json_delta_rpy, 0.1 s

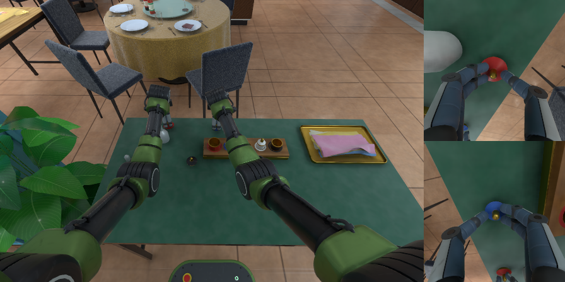R 755 -27 29, 0 0 -100, -99 11 0, 20, tips 0 -19 146, 12 18 146, -12 18 146. L 773 222 30, 0 0 -100, 96 29 0, 20, tips 0 20 145, 12 -18 147, -12 -18 147. Base. Head 0 52. Camera 111 1 727, 61 0 -79, 0 -100 0

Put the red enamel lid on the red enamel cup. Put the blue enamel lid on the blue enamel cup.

{}
